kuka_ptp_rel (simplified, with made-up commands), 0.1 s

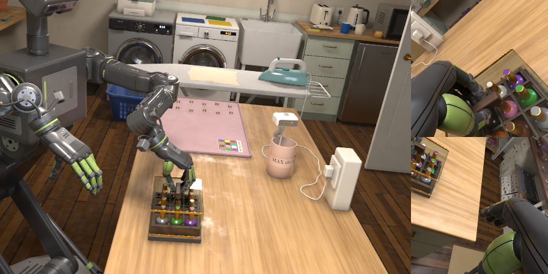R joints 136 86 -115 131 83 -73 39, 384 -313 1058, 1 0 -100, 99 15 1, 96, tips 15 -12 123, 21 106 124, 4 106 125, -13 107 122, -28 104 102. L joints 87 1 -89 80 47 -95 98, 546 -61 957, 7 0 -100, -93 -36 -6, 8, tips 16 -36 123, 21 -60 124, 4 -59 124, -12 -59 122, -28 -57 109. Torso joints 401. Base. Camera 969 -1081 1626, -30 86 -41, 92 38 11

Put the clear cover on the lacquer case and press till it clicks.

R: PTP_REL {A1 0.04, A2 0.04, A3 0.03, A4 0.09, A5 0.00, A6 -0.06, A7 0.04}
L: PTP_REL {A1 0.45, A2 0.06, A3 0.44, A4 0.20, A5 0.32, A6 -0.47, A7 -0.24}
L: GRIP(0.0)
